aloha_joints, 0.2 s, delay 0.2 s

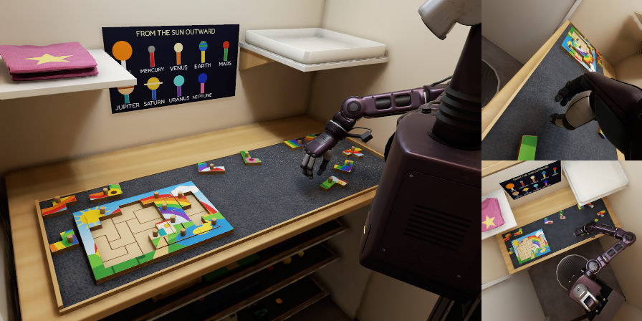R joints 77 111 -95 127 113 -46 -51, 284 -335 77, 1 0 -100, 61 79 1, 21, tips 12 23 104, 20 56 106, 6 56 105, -8 34 56, -18 33 50. Torso joints 625. Base. Camera 135 515 572, 35 -79 -49, -89 -44 7
[1.339, 1.939, -1.654, 2.214, 1.967, -0.795, -0.897, 0.26, 0.012, 0.023, 0.104, 0.020, 0.056, 0.106, 0.006, 0.056, 0.105, -0.008, 0.034, 0.056, -0.018, 0.033, 0.050, 0.625, 0.000, 0.000, 0.000]

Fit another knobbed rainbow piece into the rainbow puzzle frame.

[1.331, 1.982, -1.672, 2.207, 1.969, -0.764, -0.892, 0.26, 0.012, 0.022, 0.104, 0.020, 0.056, 0.106, 0.006, 0.056, 0.105, -0.008, 0.034, 0.055, -0.018, 0.033, 0.050, 0.625, 0.000, 0.000, 0.000]
